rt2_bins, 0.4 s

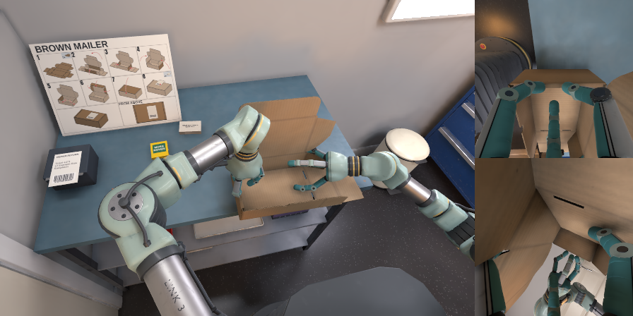R 561 -51 867, 39 86 -34, -90 43 5, 120, tips 0 -68 147, 59 34 147, -59 34 147. L 522 136 892, 1 0 -100, 88 47 1, 32, tips 0 24 146, 21 -12 146, -21 -12 147. Base. Camera 157 260 1544, 57 -16 -81, -22 -97 4

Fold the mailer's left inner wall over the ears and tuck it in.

0 128 128 128 128 128 128 1 128 128 128 128 128 128 128 128 128 128 139 112 128 128 128 198 128 128 128 128 128 128 128 128 128 128 128 128
